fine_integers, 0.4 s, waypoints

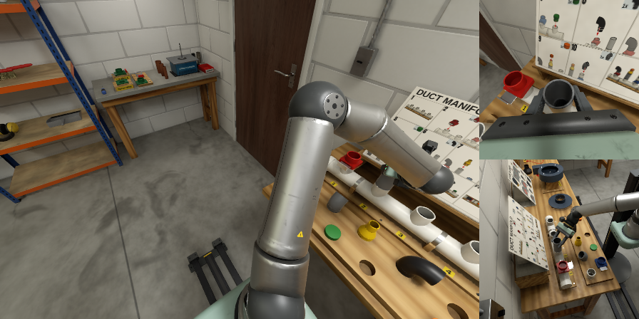R 109 -599 159, 41 -68 -61, -86 -52 0, 51. Base. Camera 3 106 647, 62 -39 -68, -54 -84 0
10906,-59947,15919,21666,-12245,10606,5079,0,0,0

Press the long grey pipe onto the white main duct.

10894,-59945,15920,21662,-12244,10608,7779,9,1,1
